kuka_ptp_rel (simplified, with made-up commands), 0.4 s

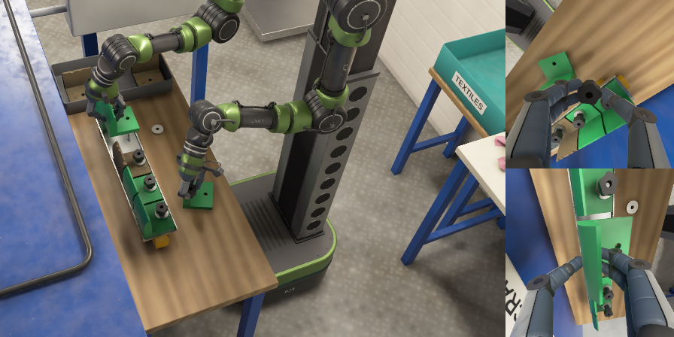R joints -18 18 88 -10 -74 -162, 597 -69 1039, -11 1 -99, -99 1 11, 16, tips 0 -17 145, 12 16 146, -12 16 147. L joints -6 -7 113 -29 -79 -133, 464 237 1017, 0 0 -100, 74 67 0, 25, tips 0 22 145, 12 -19 146, -12 -20 146. Torso joints 816. Base. Camera 872 1172 2438, -33 -52 -79, -91 41 11

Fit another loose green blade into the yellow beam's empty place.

R: PTP_REL {A1 0.12, A2 1.29, A3 -7.39, A4 0.24, A5 3.69, A6 -0.34}
R: GRIP(1.4)
L: GRIP(9.9)
